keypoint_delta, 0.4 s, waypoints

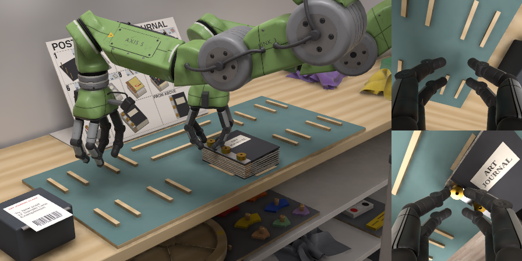R 21 556 1281, 0 100 0, 98 0 -20, 19, tips 18 -16 147, 18 18 147, -18 16 147, -18 -17 146. L -209 516 1132, 0 100 0, -48 0 -88, 32, tips 18 24 147, 18 -24 146, -18 -24 147, -18 24 146. Base. Camera 626, -1 38 92, 100 2 0

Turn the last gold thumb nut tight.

R488502509528499509472499489t500509496i500485494m500488495r500513495 L500500500500500500500500500t500499500i500499501m500500500r500499500 B500500500
